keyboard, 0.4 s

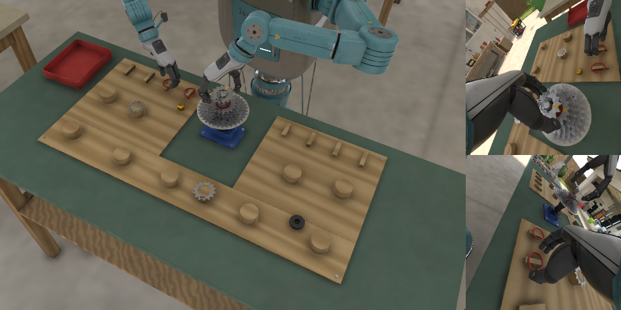R -195 924 1038, 0 100 -1, 61 -1 -80, 51, tips 15 14 124, 24 79 125, 6 80 125. L -16 801 841, 11 99 4, 95 -11 29, 66, tips 15 -5 124, 24 -86 126, 6 -87 126. Base. Camera 960, 1 79 62, 100 -2 0

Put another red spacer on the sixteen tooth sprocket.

L> a1 f13 x3
